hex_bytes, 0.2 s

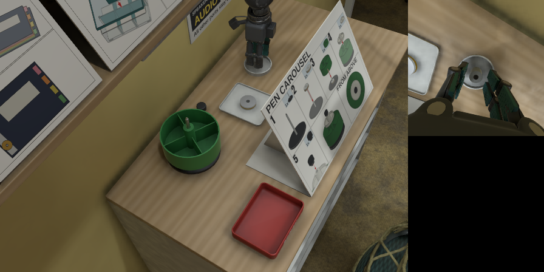R 82 953 972, 0 100 0, 40 0 92, 44. Camera 1001, -7 81 58, 100 9 0

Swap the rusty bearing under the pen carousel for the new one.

82575167B8028027E59B2
